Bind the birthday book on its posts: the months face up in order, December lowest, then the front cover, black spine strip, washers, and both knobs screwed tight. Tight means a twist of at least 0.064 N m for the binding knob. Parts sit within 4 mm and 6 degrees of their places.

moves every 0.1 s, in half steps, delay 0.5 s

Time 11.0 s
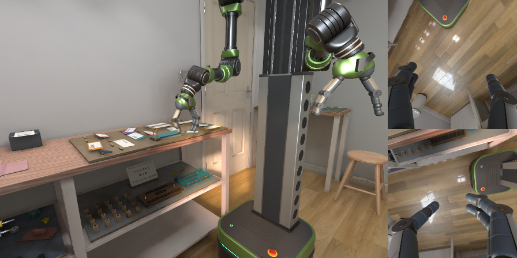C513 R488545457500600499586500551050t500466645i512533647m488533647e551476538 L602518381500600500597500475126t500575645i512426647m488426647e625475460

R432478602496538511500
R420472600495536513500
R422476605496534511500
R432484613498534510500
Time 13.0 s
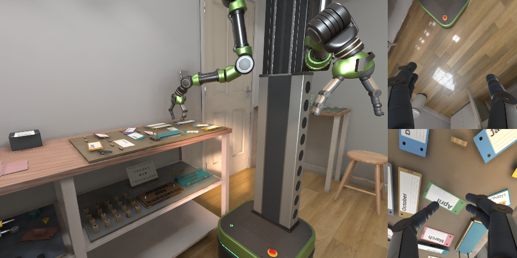C513 R473551565498600499587502450050t500466645i512533647m488533647e568474530 L602518381500600500597500474126t500575645i512426647m488426647e625475460

R490504580503522499500
R494504547
R498504521500506500500
hold
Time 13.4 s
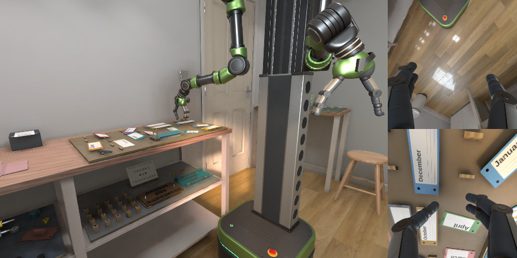C513 R474554587500600499574500433050t500466645i512533647m488533647e556475533 L602518381500600500597500474126t500575645i512426647m488426647e625475460

R502502501
hold
R502500501
hold
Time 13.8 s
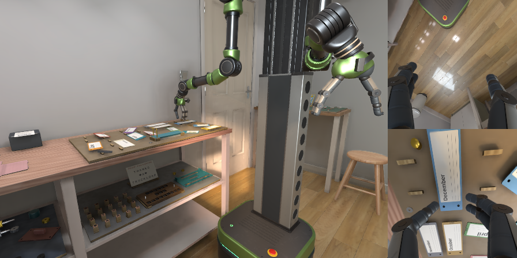C513 R472555600500600499565500424050t500466645i512533647m488533647e550476537 L602518381500600500597500474126t500575645i512426647m488426647e625475460

hold
hold
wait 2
R503500499
hold
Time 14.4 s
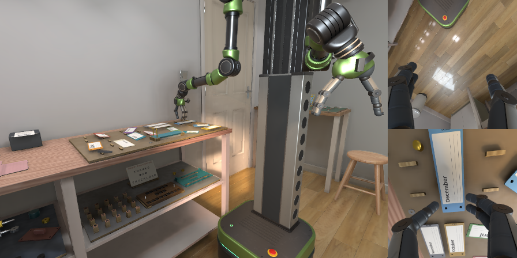C513 R472556600500600499565500424050t500466645i512533647m488533647e550476537 L602518381500600500597500474126t500575645i512426647m488426647e625475460

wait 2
R503512499
R503524497502500501500
R503530499
R501528498
R500522500
R502516501
hold
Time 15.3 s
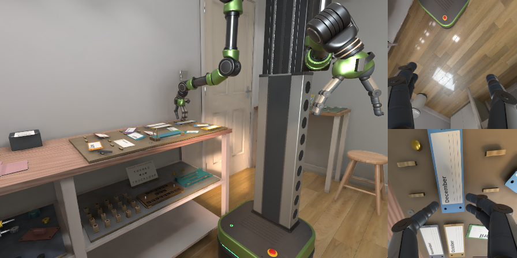C513 R472558600500600500565500424050t500466645i512533647m488533647e550476537 L602518381500600500597500474126t500575645i512426647m488426647e625475460

hold
hold
Rt500504500i500496500m500496500
Rt500505500i500495500m500495500
